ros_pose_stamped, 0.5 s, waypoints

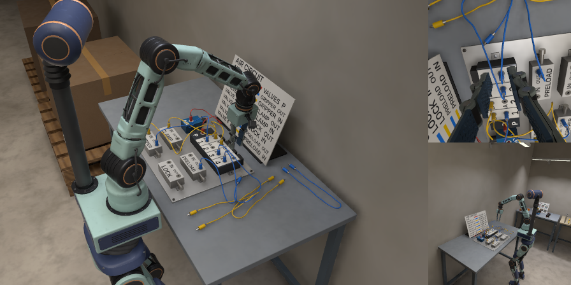R 490 74 196, -3 17 -98, -99 -13 0, 28. Base. Camera -199 -984 1161, 39 69 -61, 88 -48 1
pose: {position: {x: 0.4898, y: 0.0741, z: 0.1965}, orientation: {x: -0.750, y: 0.656, z: 0.067, w: 0.055}}
gripper: {position: 0.0278}
base: {forward: 0.0000, left: 0.0000, turn_left: 0.000}

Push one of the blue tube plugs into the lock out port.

pose: {position: {x: 0.4966, y: -0.0086, z: 0.1194}, orientation: {x: -0.595, y: 0.763, z: 0.156, w: 0.198}}
gripper: {position: 0.0288}
